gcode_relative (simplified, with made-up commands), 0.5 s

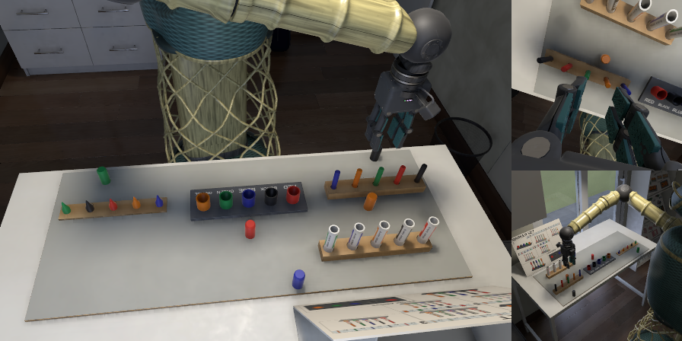R 685 193 196, -1 0 -100, -14 -99 0, 39. Camera 1170 -268 781, -61 22 -76, 32 95 2

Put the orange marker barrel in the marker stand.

G91 G1 X102.6 Y-41.4 Z-34.1 A-0.1 B0.1 C-2.4 S39.1
